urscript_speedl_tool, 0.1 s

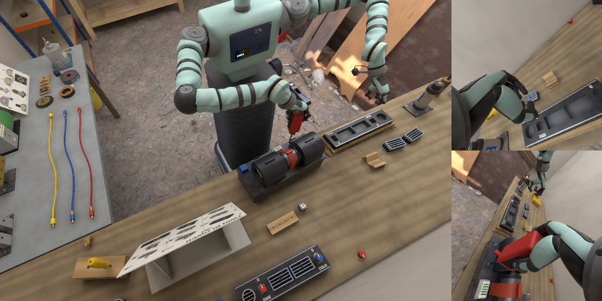R 221 712 593, 2 100 -2, 100 -1 6, 36, tips 11 13 104, 18 61 105, 3 63 105. L 563 752 699, 0 100 0, -56 0 83, 9, tips 14 -24 91, 15 -55 91, 5 -37 62. Base. Camera 992, -7 84 54, 100 8 0

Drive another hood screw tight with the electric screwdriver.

speedl(in_tool([0.000, 0.000, 0.000, 0.00, 0.00, 0.00]), a=5) # right
rq_move(188) # right
set_thumb([0.000, 0.000, 0.000]) # right
set_index([0.000, 0.000, 0.000]) # right
set_middle([0.000, 0.000, 0.000]) # right
speedl(in_tool([0.000, 0.000, 0.000, 0.00, 0.00, 0.00]), a=5) # left
rq_move(226) # left
set_thumb([0.000, 0.000, 0.000]) # left
set_index([0.000, 0.000, 0.000]) # left
set_middle([0.000, 0.000, 0.000]) # left
set_base([0.000, 0.000, 0.00])
